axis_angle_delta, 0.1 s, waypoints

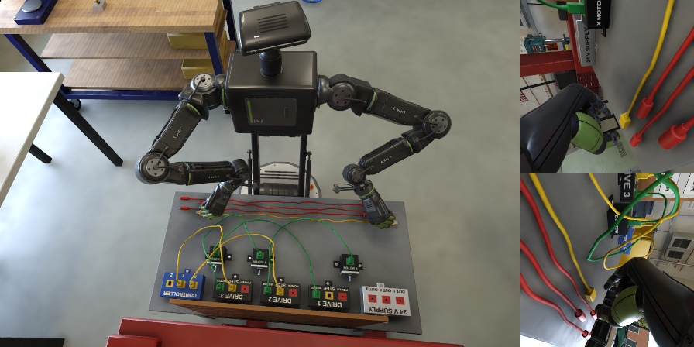R 343 -245 43, -5 -76 -65, 100 -1 -6, 16, tips 15 25 124, 15 69 126, 7 44 74, -10 40 66, -21 39 60. L 347 420 43, -3 76 -65, -100 1 6, 16, tips 15 -25 124, 15 -69 126, 6 -43 74, -10 -40 66, -21 -39 60. Base. Camera 756 77 1137, -46 -10 -88, -8 99 -8

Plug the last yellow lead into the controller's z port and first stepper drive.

right position: 0.2 -0.6 -0.6; rotation: -0.02 0.01 1.00 5.4; gripper: 1.6; thumb: 0.1 0.0 0.0; index: 0.0 0.0 0.0; middle: 0.0 -0.1 -0.1; ring: 0.0 0.1 -0.1; little: 0.0 0.0 0.0
left position: 0.1 0.7 -1.2; gripper: 1.6; thumb: 0.1 0.1 0.0; index: 0.0 0.0 0.0; middle: 0.0 0.0 0.0; ring: 0.0 0.0 -0.1; little: 0.0 0.0 0.0
base: 0.1 0.0 0.0
